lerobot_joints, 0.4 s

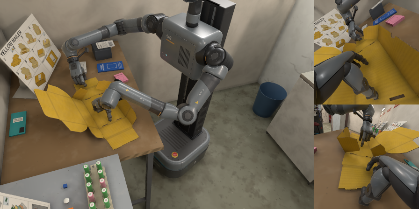R joints 10 66 -7 92 109 -76 -47, 496 -365 805, -17 25 -95, 56 82 12, 32, tips 16 12 109, 27 78 109, 6 44 75, -13 40 67. L joints 44 15 -39 90 63 -78 -33, 543 -90 817, 0 -2 -100, -2 100 -2, 59, tips 17 7 123, 28 -93 126, 6 -44 68, -13 -41 60. Torso joints 572. Base. Camera 908 673 1743, -48 -49 -72, -75 66 5
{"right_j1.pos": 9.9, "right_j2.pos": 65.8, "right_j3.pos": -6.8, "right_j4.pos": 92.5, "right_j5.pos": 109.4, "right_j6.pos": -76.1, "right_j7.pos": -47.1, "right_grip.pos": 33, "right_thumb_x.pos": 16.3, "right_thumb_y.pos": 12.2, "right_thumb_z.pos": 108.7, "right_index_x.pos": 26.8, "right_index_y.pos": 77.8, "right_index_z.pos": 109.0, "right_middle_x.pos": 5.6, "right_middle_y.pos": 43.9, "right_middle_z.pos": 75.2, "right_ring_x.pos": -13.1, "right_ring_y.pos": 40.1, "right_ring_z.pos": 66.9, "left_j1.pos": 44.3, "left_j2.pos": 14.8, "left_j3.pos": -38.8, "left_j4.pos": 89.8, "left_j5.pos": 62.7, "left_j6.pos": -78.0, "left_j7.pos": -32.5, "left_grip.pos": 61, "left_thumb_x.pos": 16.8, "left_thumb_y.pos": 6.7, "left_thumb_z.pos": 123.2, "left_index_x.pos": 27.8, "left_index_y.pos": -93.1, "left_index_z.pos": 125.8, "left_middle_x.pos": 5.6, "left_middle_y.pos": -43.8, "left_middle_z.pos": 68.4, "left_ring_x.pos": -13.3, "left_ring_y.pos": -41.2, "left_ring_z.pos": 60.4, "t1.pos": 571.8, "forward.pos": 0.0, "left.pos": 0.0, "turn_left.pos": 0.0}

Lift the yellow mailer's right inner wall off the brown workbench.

{"right_j1.pos": 5.8, "right_j2.pos": 66.4, "right_j3.pos": -2.6, "right_j4.pos": 96.4, "right_j5.pos": 110.6, "right_j6.pos": -72.7, "right_j7.pos": -47.9, "right_grip.pos": 17, "right_thumb_x.pos": 19.9, "right_thumb_y.pos": 18.1, "right_thumb_z.pos": 106.7, "right_index_x.pos": 26.7, "right_index_y.pos": 78.0, "right_index_z.pos": 109.0, "right_middle_x.pos": 5.6, "right_middle_y.pos": 43.8, "right_middle_z.pos": 75.9, "right_ring_x.pos": -13.2, "right_ring_y.pos": 40.4, "right_ring_z.pos": 66.3, "left_j1.pos": 43.8, "left_j2.pos": 14.5, "left_j3.pos": -39.4, "left_j4.pos": 88.9, "left_j5.pos": 62.3, "left_j6.pos": -77.3, "left_j7.pos": -33.1, "left_grip.pos": 46, "left_thumb_x.pos": 16.7, "left_thumb_y.pos": 2.2, "left_thumb_z.pos": 124.0, "left_index_x.pos": 27.8, "left_index_y.pos": -93.9, "left_index_z.pos": 125.8, "left_middle_x.pos": 5.6, "left_middle_y.pos": -43.7, "left_middle_z.pos": 69.8, "left_ring_x.pos": -13.4, "left_ring_y.pos": -41.1, "left_ring_z.pos": 61.6, "t1.pos": 571.3, "forward.pos": 0.0, "left.pos": 0.0, "turn_left.pos": 0.0}
